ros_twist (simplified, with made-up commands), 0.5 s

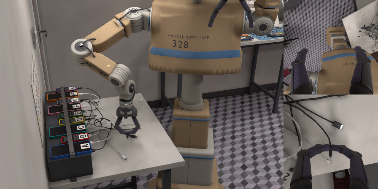R 270 -281 46, 4 2 -100, -7 100 2, 0, tips 0 -9 130, 0 7 131. L 255 125 559, 0 0 -100, 0 -100 0, 126, tips 0 75 146, 0 -74 147. Base. Camera 1510 -17 870, -89 -14 -44, -15 99 -2

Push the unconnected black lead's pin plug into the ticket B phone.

right_twist: {linear: {x: 0.092, y: -0.057, z: 0.063}, angular: {x: -0.03, y: 0.01, z: -1.11}}
right_gripper: {position: 0.000}
right_thumb: {thumb_x: 0.000, thumb_y: 0.000, thumb_z: 0.000}
right_index: {index_x: 0.000, index_y: 0.000, index_z: 0.000}
left_twist: {linear: {x: 0.000, y: 0.000, z: 0.000}, angular: {x: 0.00, y: 0.00, z: 0.00}}
left_gripper: {position: 0.126}
left_thumb: {thumb_x: 0.000, thumb_y: 0.000, thumb_z: 0.000}
left_index: {index_x: 0.000, index_y: 0.000, index_z: 0.000}
cmd_vel: {linear: {x: 0.000, y: 0.000}, angular: {z: 0.000}}
